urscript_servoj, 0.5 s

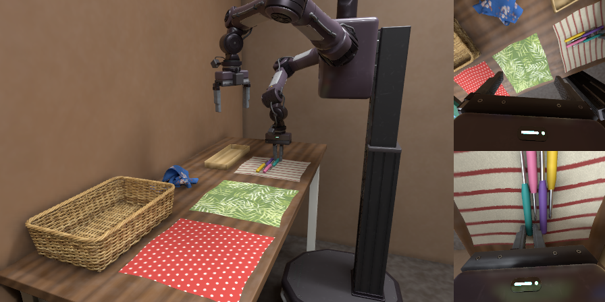R joints 73 28 -114 111 -64 -25 86, 307 -78 18, -1 1 -100, 100 -9 -1, 14. L joints 137 60 -127 121 -84 21 110, 404 280 312, 0 0 -100, -57 -82 0, 110. Torso joints 779. Base. Camera 49 1356 489, 32 -90 -29, -95 -33 -3
servoj([1.2710, 0.4804, -1.9826, 1.9356, -1.1228, -0.4331, 1.4930]) # right
rq_move(223) # right
servoj([2.3929, 1.0454, -2.2134, 2.1047, -1.4619, 0.3724, 1.9130]) # left
rq_move(0) # left
set_torso([0.779])
set_base([0.000, 0.000, 0.0000])

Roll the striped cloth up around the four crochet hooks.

servoj([1.2780, 0.4826, -1.9765, 1.9486, -1.1345, -0.4296, 1.5045]) # right
rq_move(188) # right
servoj([2.3878, 1.0292, -2.2293, 2.1073, -1.4345, 0.3678, 1.9043]) # left
rq_move(9) # left
